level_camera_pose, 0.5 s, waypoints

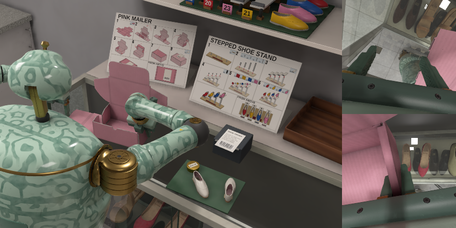R -78 1081 1312, 14 93 34, 93 0 -38, 9. L -471 1092 1462, -3 100 1, 92 3 -38, 83. Base. Camera 1105, 1 60 80, 100 -2 0
R481770578514593534593500462009 L382773615497600501592503462083 B500500500

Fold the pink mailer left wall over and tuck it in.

R481771578514593534593500462006 L389765613537592484585460465084
